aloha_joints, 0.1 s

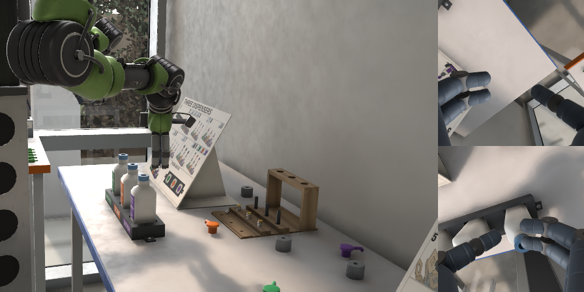R joints -21 -35 123 26 -56 137, 265 -111 158, 0 -1 -100, -57 -82 1, 21, tips 0 -20 130, 12 18 131, -12 18 131. L joints 18 -7 118 -42 -107 -102, 366 385 243, 0 0 -100, -34 94 0, 45, tips 0 32 130, 12 -31 131, -12 -31 131. Torso joints 817. Base. Camera -479 -1051 464, 69 69 -20, 71 -70 5
[0.307, -0.122, 2.051, -0.735, -1.870, -1.779, 0.36, 0.000, 0.032, 0.130, 0.012, -0.031, 0.131, -0.012, -0.031, 0.131, -0.360, -0.619, 2.155, 0.445, -0.986, 2.386, 0.17, 0.000, -0.020, 0.130, 0.012, 0.018, 0.131, -0.012, 0.018, 0.131, 0.817, 0.000, 0.000, 0.000]

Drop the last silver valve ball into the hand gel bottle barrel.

[0.306, -0.122, 2.051, -0.735, -1.871, -1.778, 0.36, 0.000, 0.032, 0.129, 0.012, -0.031, 0.130, -0.012, -0.031, 0.130, -0.220, -0.479, 2.016, 0.501, -1.040, 2.268, 0.16, 0.000, -0.020, 0.130, 0.012, 0.019, 0.131, -0.012, 0.018, 0.131, 0.817, 0.000, 0.000, 0.000]
